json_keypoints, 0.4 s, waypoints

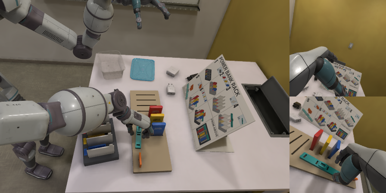R 792 -49 89, 0 -4 -100, 99 14 -1, 37, tips 21 29 153, 33 87 154, 10 87 154. L 752 288 494, 64 -55 -53, -73 -64 -22, 119, tips 21 14 152, 30 -130 154, 6 -130 154. Base. Camera 845 -520 876, -7 67 -74, 97 20 10
{"right": {"points": [791.8, -44.6, 209.3, 763.2, -53.4, 89.6, 820.0, -45.4, 89.2], "thumb": [21.0, 29.4, 153.1], "index": [33.1, 87.0, 154.4], "middle": [9.5, 87.1, 154.3]}, "left": {"points": [674.7, 353.8, 557.7, 700.8, 243.1, 478.4, 802.7, 332.6, 508.8], "thumb": [21.4, 13.5, 151.9], "index": [29.9, -129.6, 153.6], "middle": [5.8, -130.1, 154.5]}, "base": [0.0, 0.0, 0.000]}

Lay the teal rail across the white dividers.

{"right": {"points": [796.2, -45.3, 158.0, 767.9, -49.8, 38.0, 824.4, -39.4, 38.1], "thumb": [21.1, 29.1, 153.2], "index": [33.1, 86.6, 154.6], "middle": [9.5, 86.8, 154.2]}, "left": {"points": [674.6, 354.0, 557.2, 700.7, 243.2, 477.9, 802.6, 332.7, 508.2]}}
